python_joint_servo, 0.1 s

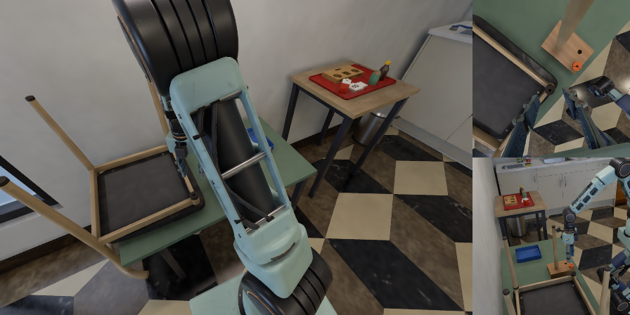R joints -22 28 -18 109 12 45 29, 483 59 231, -1 0 -100, -52 -86 0, 56. Torso joints 218. Base. Camera -7 102 795, 63 -28 -72, -41 -91 0
arm.servo_j([-0.387, 0.482, -0.315, 1.911, 0.204, 0.787, 0.504])
arm.gripper.move(0.056)
torso.move(0.218)
base.move(0.000, 0.000, 0.000)

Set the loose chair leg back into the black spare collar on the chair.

arm.servo_j([-0.344, 0.408, -0.301, 1.847, 0.147, 0.914, 0.363])
